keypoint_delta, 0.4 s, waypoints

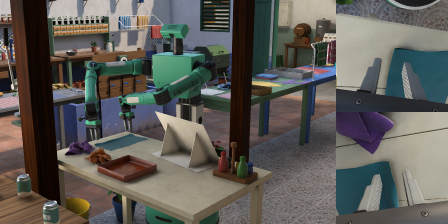R -483 837 2724, 10 99 -8, -72 13 68, 33. L -283 838 2944, 11 99 -9, 73 -14 -67, 33. Base. Camera 887, 0 24 97, 100 1 0

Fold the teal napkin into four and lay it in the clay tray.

R510453497477507507487495534 L512453482474509506483496534 B500500500
